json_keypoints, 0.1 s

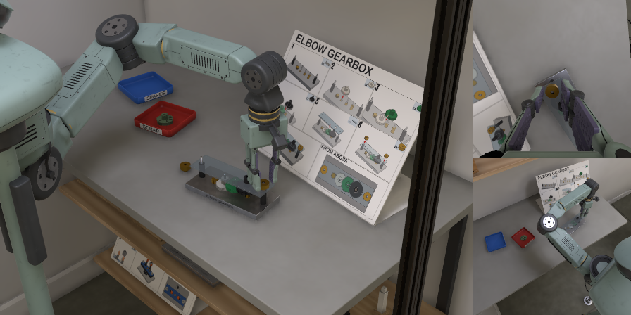R 582 -317 87, 0 0 -100, -86 51 0, 31. Base. Camera -470 -1032 981, 67 50 -55, 59 -81 -2
{"arm": {"points": [581.8, -317.2, 207.3, 604.0, -329.9, 87.4, 560.2, -304.0, 87.3]}, "base": [0.0, 0.0, 0.000]}

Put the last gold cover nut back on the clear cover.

{"arm": {"points": [581.8, -317.2, 209.3, 606.6, -323.8, 89.4, 557.6, -310.1, 89.3]}, "base": [-0.2, -0.1, 0.000]}
